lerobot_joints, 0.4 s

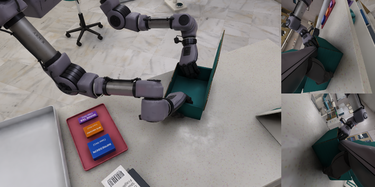R joints 24 2 78 50 -77 -105, 607 -147 780, 51 16 -84, -8 99 13, 15, tips 15 30 124, 22 61 125, 5 60 125, -12 61 121, -31 61 109. L joints 30 -8 70 38 -81 -110, 611 70 780, 47 -16 -87, 23 97 -6, 3, tips 15 -34 124, 21 -53 125, 5 -51 125, -11 -49 122, -28 -49 108. Torso joints 430. Base. Camera 649 -668 1487, -25 61 -75, 95 31 -6
{"right_j1.pos": 24.0, "right_j2.pos": 2.0, "right_j3.pos": 77.6, "right_j4.pos": 49.7, "right_j5.pos": -76.6, "right_j6.pos": -104.6, "right_grip.pos": 16, "right_thumb_x.pos": 14.9, "right_thumb_y.pos": 30.5, "right_thumb_z.pos": 123.9, "right_index_x.pos": 21.7, "right_index_y.pos": 61.0, "right_index_z.pos": 125.3, "right_middle_x.pos": 5.0, "right_middle_y.pos": 59.9, "right_middle_z.pos": 125.5, "right_ring_x.pos": -12.0, "right_ring_y.pos": 60.9, "right_ring_z.pos": 121.4, "right_little_x.pos": -30.9, "right_little_y.pos": 60.5, "right_little_z.pos": 109.3, "left_j1.pos": 29.6, "left_j2.pos": -8.0, "left_j3.pos": 69.9, "left_j4.pos": 38.2, "left_j5.pos": -80.9, "left_j6.pos": -109.5, "left_grip.pos": 4, "left_thumb_x.pos": 14.7, "left_thumb_y.pos": -33.6, "left_thumb_z.pos": 123.9, "left_index_x.pos": 21.0, "left_index_y.pos": -53.1, "left_index_z.pos": 124.8, "left_middle_x.pos": 5.0, "left_middle_y.pos": -50.9, "left_middle_z.pos": 125.0, "left_ring_x.pos": -11.0, "left_ring_y.pos": -49.3, "left_ring_z.pos": 121.5, "left_little_x.pos": -28.5, "left_little_y.pos": -49.0, "left_little_z.pos": 108.5, "t1.pos": 429.8, "forward.pos": 0.0, "left.pos": 0.0, "turn_left.pos": 0.0}

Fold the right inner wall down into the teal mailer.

{"right_j1.pos": 24.3, "right_j2.pos": 1.0, "right_j3.pos": 78.0, "right_j4.pos": 45.8, "right_j5.pos": -79.9, "right_j6.pos": -105.3, "right_grip.pos": 10, "right_thumb_x.pos": 14.5, "right_thumb_y.pos": 29.6, "right_thumb_z.pos": 124.0, "right_index_x.pos": 21.5, "right_index_y.pos": 55.7, "right_index_z.pos": 125.5, "right_middle_x.pos": 5.0, "right_middle_y.pos": 54.1, "right_middle_z.pos": 125.7, "right_ring_x.pos": -11.8, "right_ring_y.pos": 53.3, "right_ring_z.pos": 121.5, "right_little_x.pos": -29.6, "right_little_y.pos": 54.0, "right_little_z.pos": 109.3, "left_j1.pos": 29.4, "left_j2.pos": -8.1, "left_j3.pos": 69.9, "left_j4.pos": 38.4, "left_j5.pos": -80.5, "left_j6.pos": -109.6, "left_grip.pos": 0, "left_thumb_x.pos": 17.1, "left_thumb_y.pos": -63.5, "left_thumb_z.pos": 111.0, "left_index_x.pos": 20.0, "left_index_y.pos": -45.1, "left_index_z.pos": 121.7, "left_middle_x.pos": 5.0, "left_middle_y.pos": -39.7, "left_middle_z.pos": 118.4, "left_ring_x.pos": -10.0, "left_ring_y.pos": -42.9, "left_ring_z.pos": 118.7, "left_little_x.pos": -28.5, "left_little_y.pos": -45.9, "left_little_z.pos": 107.5, "t1.pos": 429.2, "forward.pos": 0.0, "left.pos": 0.0, "turn_left.pos": 0.0}
